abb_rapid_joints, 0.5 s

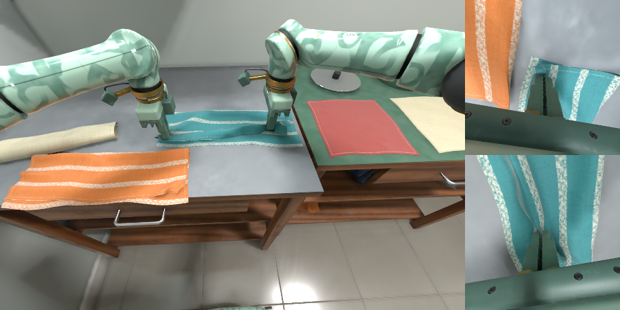R joints 115 24 -103 77 -111 98 -68, 627 -137 809, 0 0 -100, 100 0 0, 2. L joints 106 31 -88 85 123 -110 -1, 605 164 808, -1 1 -100, 100 -1 -1, 2. Torso joints 155. Base. Head -3 52. Camera 231 -4 1177, 61 -3 -79, -5 -100 0
T_ROB_R: MoveAbsJ [114.8,24.0,-103.1,76.9,-111.5,97.8,-68.0], vmax, fine, tool0;
T_ROB_R: g_MoveTo 2.4;
T_ROB_L: MoveAbsJ [105.5,31.3,-88.4,85.4,123.3,-110.1,-0.9], vmax, fine, tool0;
T_ROB_L: g_MoveTo 1.8;
Set_torso [154.7];
Set_base [0.0,0.0,0.0];
Set_head [-3.0,52.0];

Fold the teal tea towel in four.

T_ROB_R: MoveAbsJ [114.8,25.7,-103.0,81.4,-111.9,97.5,-65.2], vmax, fine, tool0;
T_ROB_R: g_MoveTo 3.2;
T_ROB_L: MoveAbsJ [105.2,32.3,-88.7,87.7,123.0,-109.7,0.1], vmax, fine, tool0;
T_ROB_L: g_MoveTo 3.0;
